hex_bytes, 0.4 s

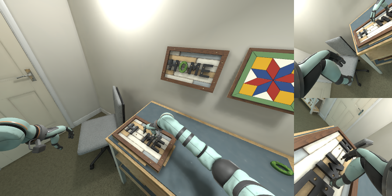R 20 562 425, 0 100 1, -81 0 59, 72, tips 13 -1 104, 17 83 105, 3 82 105. L -369 414 277, 0 100 0, -17 0 -98, 41, tips 13 -12 105, 18 -66 105, 3 -66 106. Base. Head 0 27. Camera 622, 0 54 84, 100 0 0

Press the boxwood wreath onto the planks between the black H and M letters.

8007FF7688008008003117F381D80C8027BA8028007C68018008008008008008007B2800800800800800800800800800800800800800800
